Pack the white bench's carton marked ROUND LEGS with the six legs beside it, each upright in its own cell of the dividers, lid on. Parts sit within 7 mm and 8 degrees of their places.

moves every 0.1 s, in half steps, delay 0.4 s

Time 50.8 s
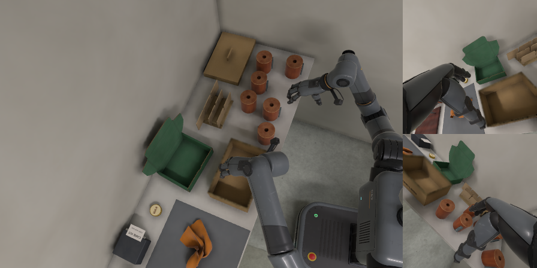C567 R564801403501600500402501521096t517487622i529606624m506607625r482607621e637823390 L495775325500600499598500479096t517513622i529394623m506393625r482393621e534734232

hold
R500496500 L500496500
R500484500e500484500 L500484500e500484500
R500468500e501468499 L500468500e500466500
R501454499e500456500 L501454499e500456500
R501446499e497452506 L501446499e501454501
R501448499e497452506 L499448499e501456501
R500458500e499458501 L500458500e500460500
R499460501e500460500 L500462500e500460500
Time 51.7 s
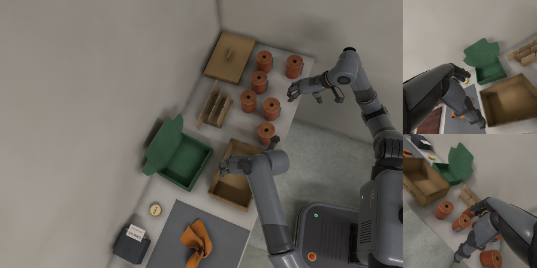C567 R564795403501600500402501521096t517487622i529606624m506607625r482607621e637817390 L495769325500600499598500479096t517513622i529394623m506393625r482393621e534728232

R500462500e501460499 L500462500e500460500
R501460499e501462499 L500460500e500460500
R501460499e499462499 L501460499e500460500
R500464500e500462497 L501464499e499460499
R500476500e506470492 L500476500e497466497
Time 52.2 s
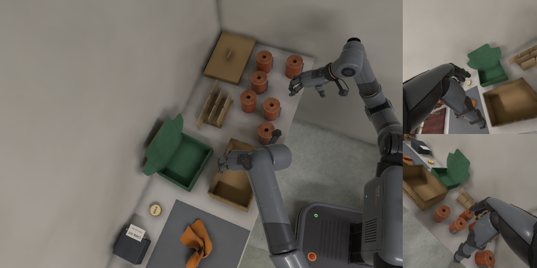C567 R564781403501600500402501521096t517487622i529606624m506607625r482607621e636805391 L495755325500600499598500479096t517513622i529394623m506393625r482393621e534716232

R500490500e506484494
hold
L500500500
hold
hold
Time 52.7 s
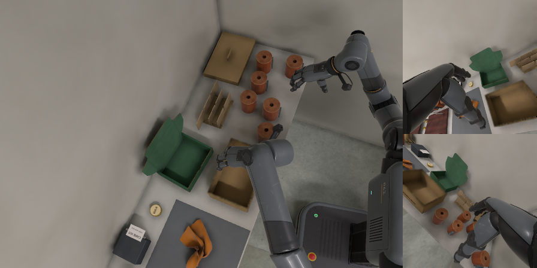C567 R564775403501600500402501521096t517487622i529606623m506607625r482607621e637797390 L495749325500600499598500479096t517513622i529394623m506393625r482393621e534707232

hold
L501500501501500499500
L503506506506498497500
L507512510511496494500
L513516516517496489500
L517522520523494483500e493514490
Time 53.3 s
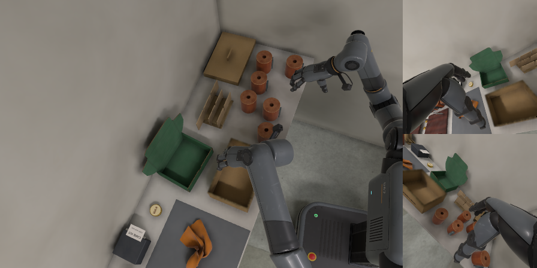C567 R564775403501600500402501521096t517487622i529606624m506607625r482607621e637797390 L495749325500600500598500479096t517513622i529394623m506393625r482393621e534707232

L520526525528492480500e491516489
L526526531532488476500e489524486
L533528535538484470500e486530483
L537526537542480463500e486534480
L540520537547478456500e486538477
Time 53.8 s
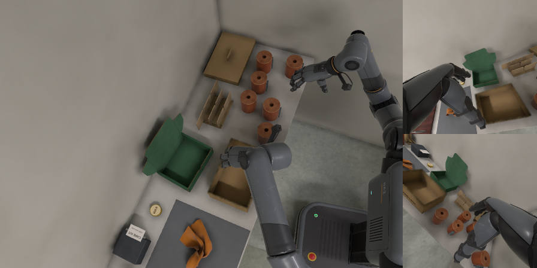C567 R564775403501600500402501521096t517487622i529606623m506607625r482607621e637797390 L500755332513597521598490484096t517513622i529394623m506393625r482393621e532711229

L544512538549474448500e486542475
L554496539554470435500e487546473
L562468539556472423500e490544470
L558438532552476419500e493540473
L545416525548480421500e494536477
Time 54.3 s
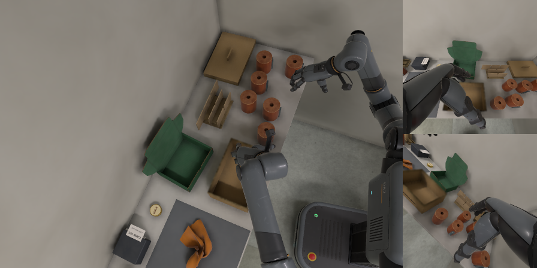C567 R564775403501600500402501521096t517487622i529606623m506607625r482607621e637797390 L511759342536573558591460493096t517513622i529394623m506393625r482393621e528720224

L530402515545480418500e496536479
L511396506545478412500e497536477
L489394497544476408500e499534476
L466398486541474402500e500536475
L443408475538474397500e500544475
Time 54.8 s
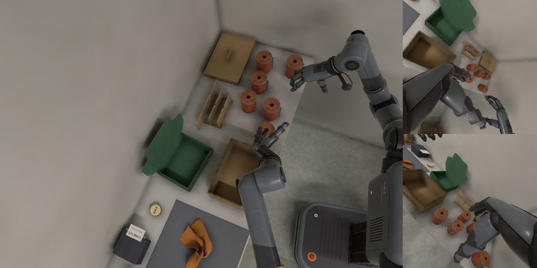C567 R564775403501600500402501521096t517487622i529606623m506607625r482607621e637797390 L525737352545496589537410477096t517513622i529394623m506393625r482393621e526731218

L424424466535474394500e501544473
L409444458534474392500e504542473
L397468451528474390500e506538472
L392488447525476390500e510538473
L401502447525480392500e506536477
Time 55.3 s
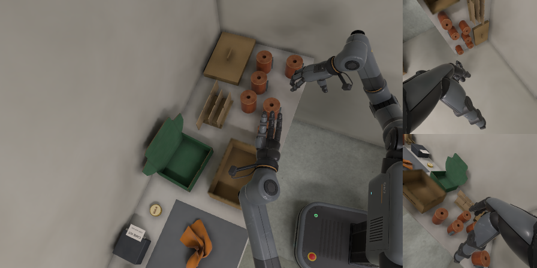C567 R564775403501600500402501521096t517487622i529606623m506607625r482607621e637797390 L512712348497447585469420449096t517513622i529394623m506393625r482393621e526740211

L414510451524484400500
L425518454521488405500
L435528458520492407500
L448538462518496408500e508524483
L463548466515500411500e507524487
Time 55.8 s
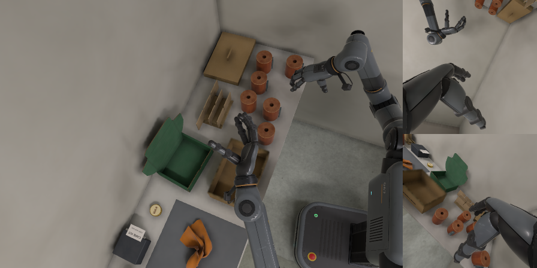C567 R564775403501600500402501521096t517487622i529606623m506607625r482607621e637797390 L483710333432468566433491426096t517513622i529394623m506393625r482393621e528749205

L482554473513504414500e508524486
L491560472510504414500e508522486
L494580452501498411500e517526472
L487600419490484417500e528530455
L484608391479474428500e535532448
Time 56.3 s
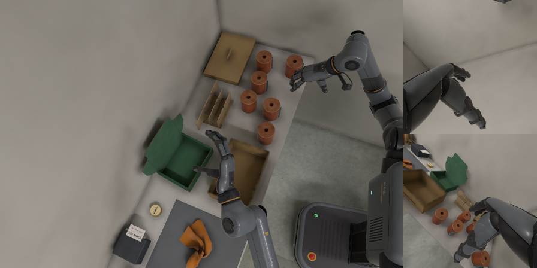C567 R564775403501600500402501521096t517487622i529606623m506607625r482607621e637797390 L470724323426524563456553428096t517513622i529394623m506393625r482393621e530754201

L490602380473470439500e538528448
L500594384473470448500e539518449
L508586390474470452500e538510453
L515576397474470455500e535512462
R500500500 L520566401476470459500e534510466
